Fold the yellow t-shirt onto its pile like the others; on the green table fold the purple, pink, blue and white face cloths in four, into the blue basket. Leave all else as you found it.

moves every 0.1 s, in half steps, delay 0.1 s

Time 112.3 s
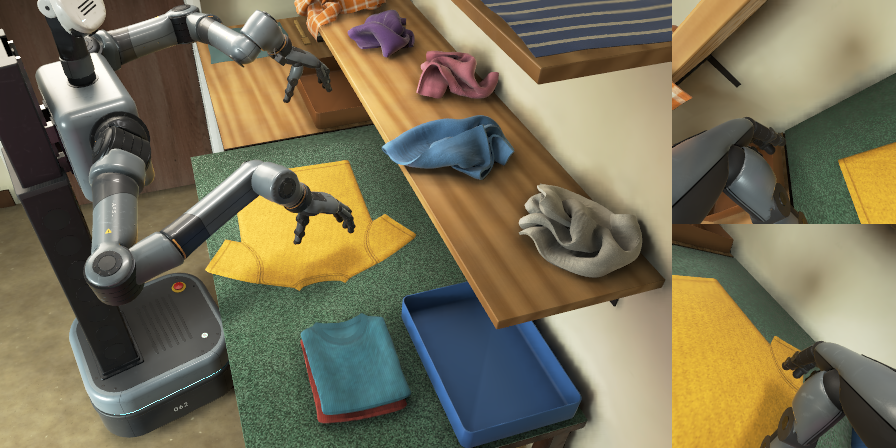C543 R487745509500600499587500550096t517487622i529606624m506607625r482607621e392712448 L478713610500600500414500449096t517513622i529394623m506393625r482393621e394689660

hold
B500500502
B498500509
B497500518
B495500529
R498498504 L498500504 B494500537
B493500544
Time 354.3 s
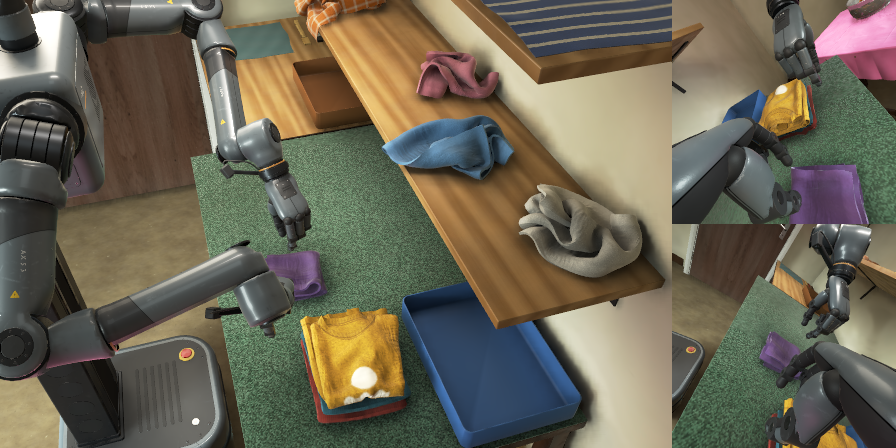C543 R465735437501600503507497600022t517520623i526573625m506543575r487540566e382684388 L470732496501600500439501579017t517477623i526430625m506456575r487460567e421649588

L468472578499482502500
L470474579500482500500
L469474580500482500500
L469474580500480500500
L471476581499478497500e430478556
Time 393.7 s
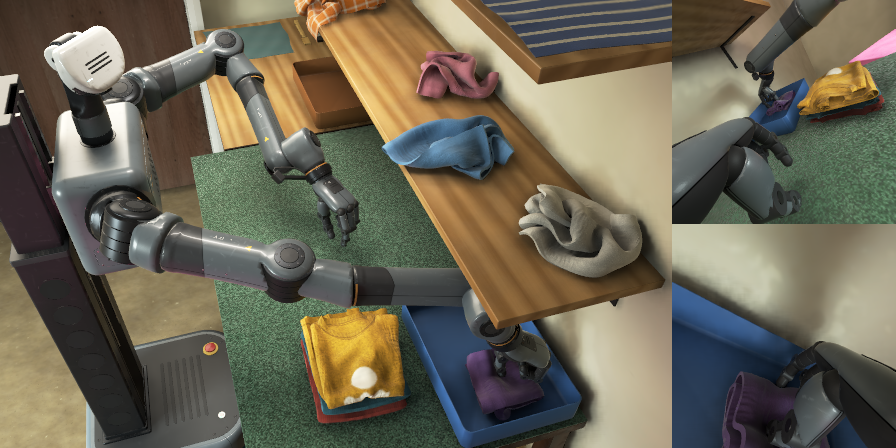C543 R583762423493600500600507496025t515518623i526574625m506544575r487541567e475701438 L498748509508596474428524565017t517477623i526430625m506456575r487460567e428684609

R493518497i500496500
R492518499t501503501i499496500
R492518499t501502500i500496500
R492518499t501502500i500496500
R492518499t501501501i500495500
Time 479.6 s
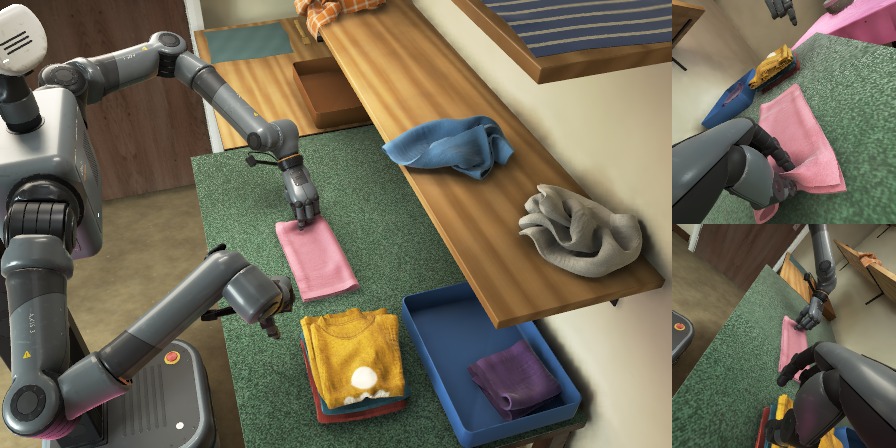C543 R467736438514599499503500600026t517517623i526576625m506544575r487540566e385708378 L474764540505600492451509587000t516463624i525440626m506456575r487459567e392684608

Li499506498
Lt501491497i499511496m500500498r500500498
L500500500502500501500t502486495i499516494m500500497r500500497
L501496498504500502500t502486495i498516494m500500497
L502494496505500504500t502487495m500500497r500500497
L502492496505500504500m500500497r500500497
L502490494m500500497
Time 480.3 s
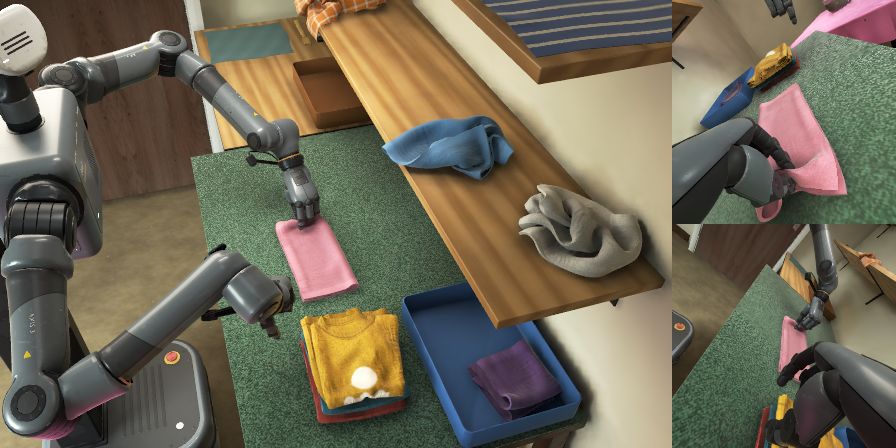C543 R467736438514599499503500600026t517517623i526576625m506544575r487540566e385708378 L474763539503600494451507587000t516460623i524442625m506456571r487459563e393683607

L501490492m500500497r500500497
L502488490m500500497
L503484486m500500497r500499497
L505478483m500500497
L508476480m500500497r500499498
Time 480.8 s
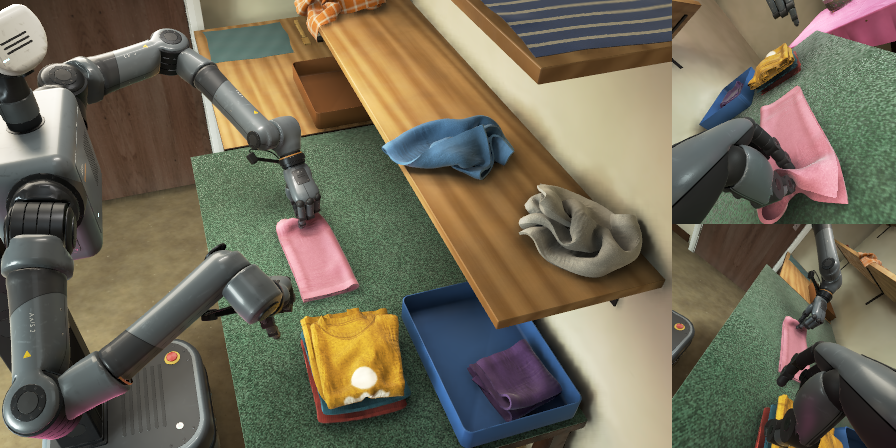C543 R467736438514599499503500600026t517517623i526576625m506544575r487540566e385708378 L475760537502600495451505587000t516460623i524442625m506456567r487459559e394681606

L509474478m500499498r500499498e513486490
L508474475e516482487
L509474471m500499499r500499499
L510476470
L509476471
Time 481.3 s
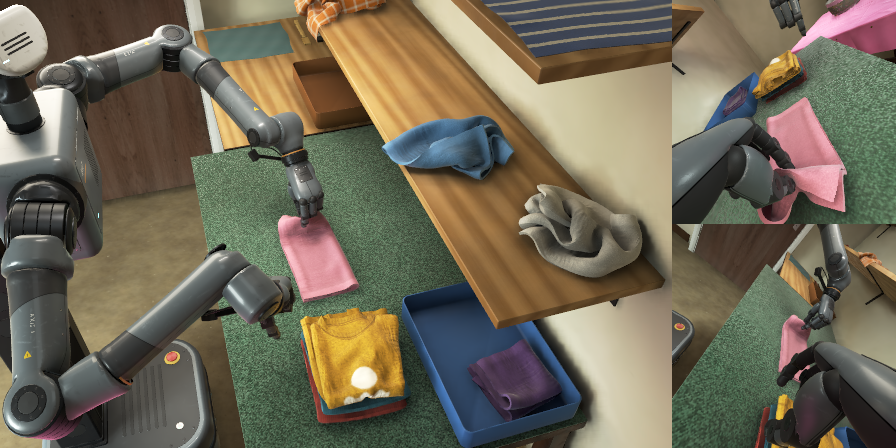C543 R467736438514599499503500600026t517517623i526576625m506544575r487540566e385709378 L477753530502600495451505587000t516460623i524442625m506455564r486457556e397678603

L509476471
L510476470
L510478470
L511480468
L511484468
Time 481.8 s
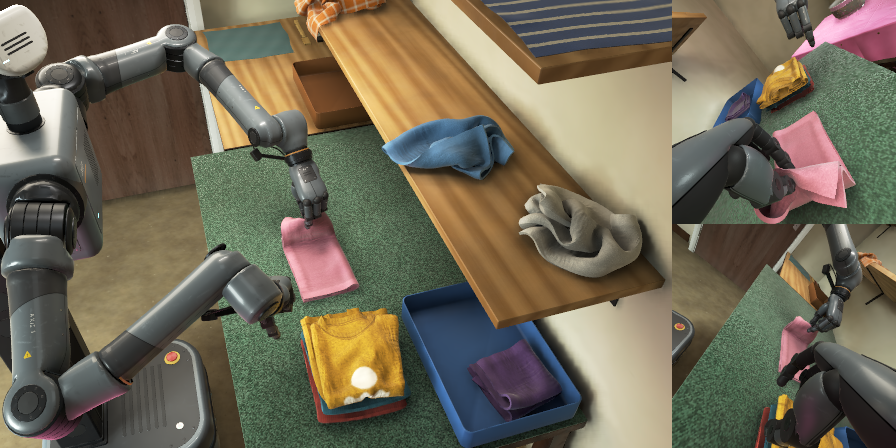C543 R467736438514599499503500600026t517517623i526576625m506544575r487540566e385709378 L480746522502600495451505587000t516460623i524442625m506455563r486457556e402676599

L512492466
L512498466e519496473
L512504464
L512510464
L512514466
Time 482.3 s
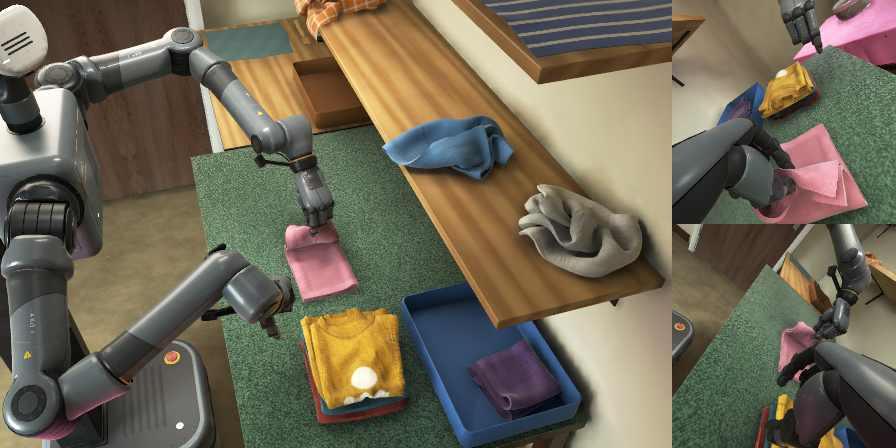C543 R467736438514599499503500600026t517517623i526576625m506544575r487540566e385709378 L483745512502600495451505587000t516460623i524442625m506455563r486457556e407675592

L511516468501500498500
L511518468
L511518468
L510520470
L510522470
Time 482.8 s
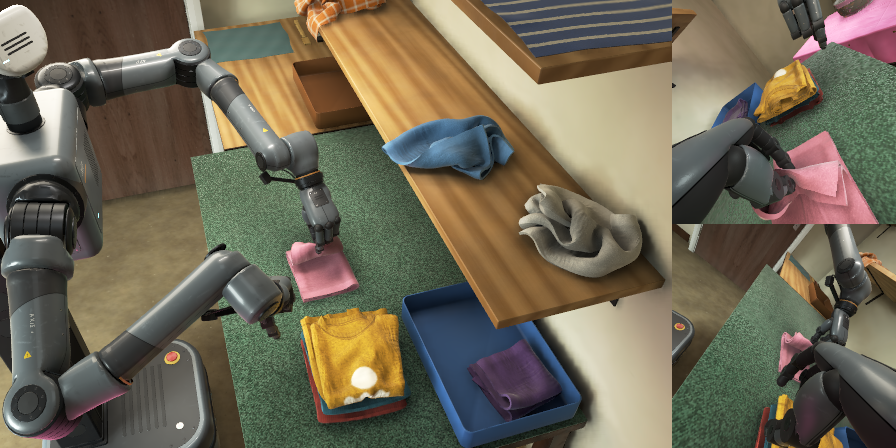C543 R467736438514599499503500600026t517517623i526576625m506544575r487540566e385709378 L487749503503600496451505587000t516460623i524442625m506455563r486457556e412679585

L507522473e514512471
L507522477e511506474
L508518481
L504516484
L502512490
